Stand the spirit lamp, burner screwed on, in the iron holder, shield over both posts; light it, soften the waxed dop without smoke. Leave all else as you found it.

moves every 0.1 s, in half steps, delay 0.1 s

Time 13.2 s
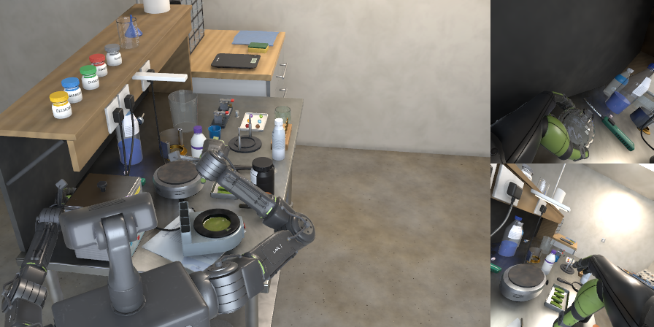C531 R471711601486585552518451585096t515488623i521606624m504606625r487607622l472604602e529732542 L362756623555543571579499439074t515500625i524411626m506410625r490459558l478460553e358745497

R600502460485514482500 L497460472r500499499l500499498
R597502457485514482500 L492468455
R594504454484514480500 L490478442
R591506450484516480500 L489486431t504457495r500499499
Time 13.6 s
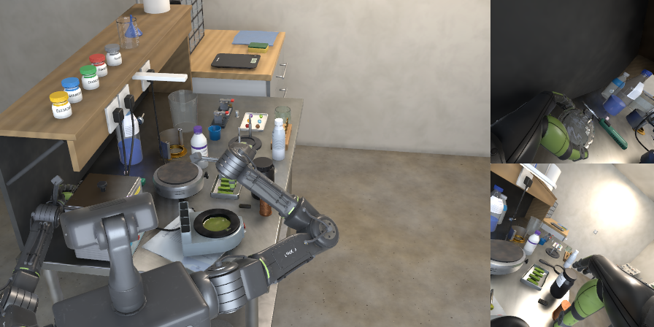C531 R493712592503590543521458588096t515488623i521606624m504606625r487607622l472604602e543725531 L362749616555543572580500439074t514500625i524411626m506410625r490458557l478459551e352748494

R591510448484518480500 L489488427
R589510443482520479500e553424400 L490490425e457534445
R586508440482520479500e535436408 L490492423
R585506442481522481500 L488496422500502500500
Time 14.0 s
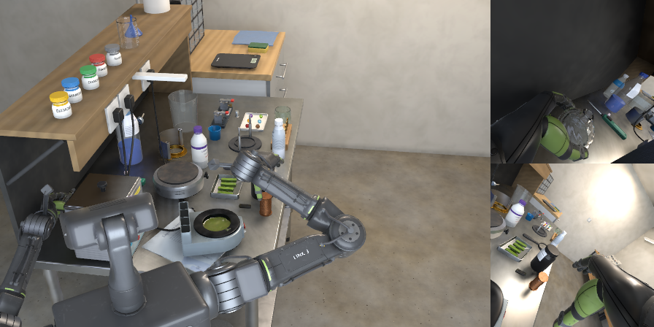C531 R515714579524593527528466590096t515488623i521606624m504606625r487607622l472604602e557707507 L359747599555542572580500440074t514500625i524411626m506410625r490458556l478459551e341758480

R587506443481524481500 L487496420
R588502445481524481500e510444415 L487492420
R591500448481524481500e503444417 L488494418
R591498450480524483500 L486494415
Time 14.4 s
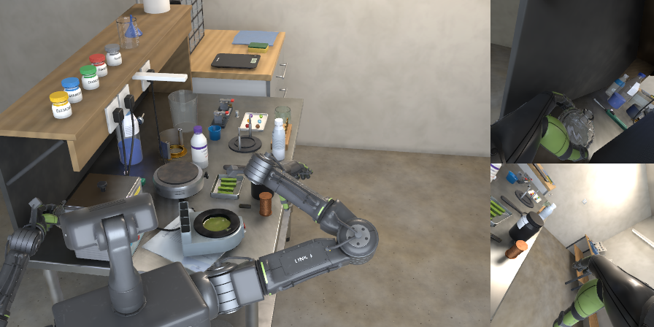C531 R533716568538592511539473588096t515488623i521606624m504606625r487607622l472604602e559699493 L356746584555543572580500440074t514500625i524411626m506410625r490458556l478459551e336763471

R591500450482524483500 L486496415
R593504451482524483500 L486496417t505457495r499499500e467506428
R593506451482524485500 L486496417500502500500e466500425
R591508450482524485500 L486494417
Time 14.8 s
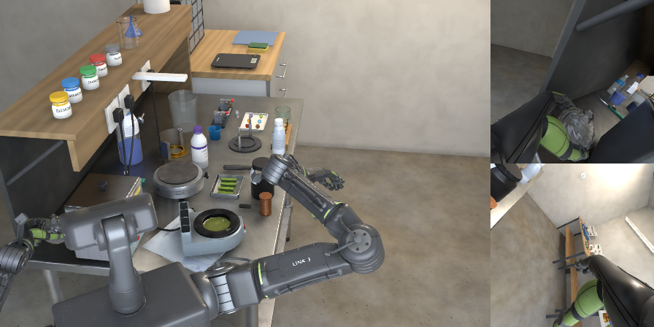C531 R553716557548587491551480584096t515488623i521606624m504606625r487607622l472604602e559692479 L353745566555542572580500440074t515500625i524411626m506410625r490457556l478458551e329766456

R584508452482522485500 L488494418
R550504470 L487486420500508500500
R516500491497504497500 L487480420500514500500
L487472420501518498500
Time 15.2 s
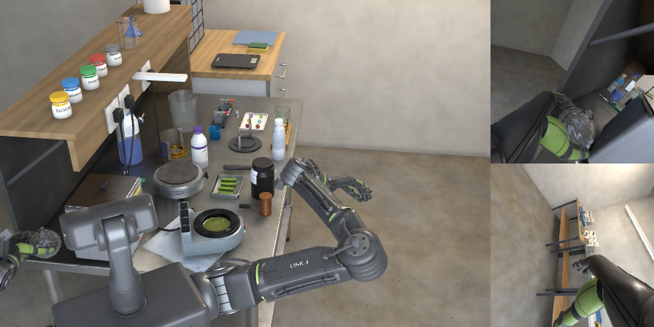C531 R568718548552582476560484578096t515488623i521606624m504606625r487607622l472604602e557689470 L351743549557543570578501437074t516500625i524411626m506410625r489457556l478459551e323765440

L489468420501520498500
L491466421500522500500
L491466427500522500500e474422409
L494476456
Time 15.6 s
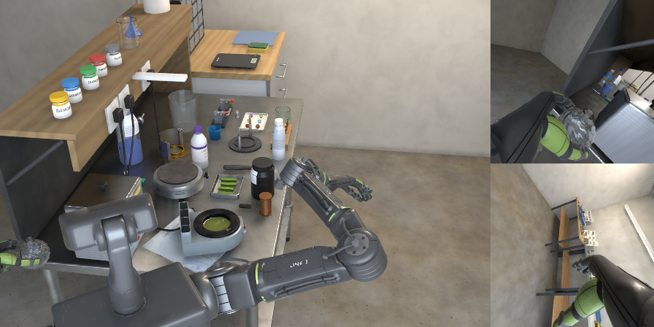C531 R568718548552582476560484578096t515488623i521606624m504606625r487607622l472604602e557689470 L350736530567543560567500425074t516500625i524411626m506410625r489457556l478459551e314750416

hold
L497498501
hold
L497498501500502500500
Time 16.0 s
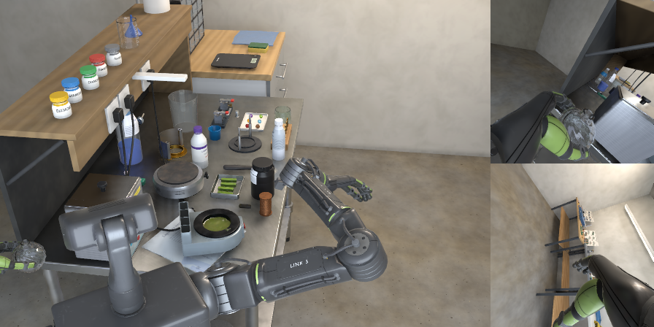C531 R568718548553582476560484578096t515488623i521606624m504606625r487607622l472604602e557689471 L349735528569542559565500424074t516500625i524411626m506410625r489457556l478459551e314747413

hold
hold
R497500503
hold
